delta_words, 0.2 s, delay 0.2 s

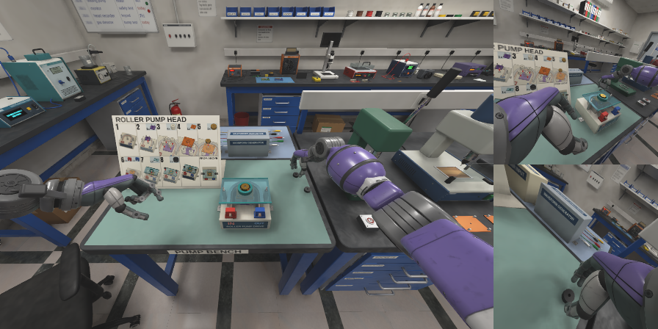R 227 508 537, 0 100 0, -27 0 96, 39, tips 15 20 124, 23 74 125, 6 74 125, -10 40 66. L -247 361 248, 68 71 -18, -25 0 -97, 26, tips 15 -19 125, 15 -75 125, 6 -43 74, -10 -41 66. Base. Head 0 41. Camera 546, 0 66 75, 100 0 0

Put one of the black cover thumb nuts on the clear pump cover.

R left 1 down 23 close 11t500506500i500493500m500494500r500500500 L right 0 open 1t500500500i499499500m500500500r500500500 B500500500
